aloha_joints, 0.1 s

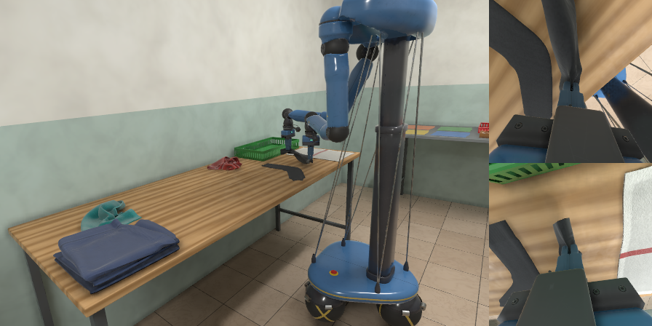R joints -12 17 81 0 -98 13, 530 -124 85, 0 0 -100, -3 -100 0, 4. L joints -42 -14 115 0 -96 -18, 295 21 84, 6 -6 -100, -86 -50 -2, 3. Torso joints 776. Base. Camera -480 1525 505, 62 -74 -26, -77 -64 -5
[-0.734, -0.238, 2.012, 0.004, -1.684, -0.309, 0.03, -0.201, 0.291, 1.411, -0.001, -1.704, 0.233, 0.04, 0.776, 0.000, 0.000, 0.000]

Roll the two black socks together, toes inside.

[-0.700, -0.282, 2.085, -0.001, -1.689, -0.326, 0.00, -0.242, 0.310, 1.423, -0.001, -1.735, 0.254, 0.00, 0.776, 0.000, 0.000, 0.000]
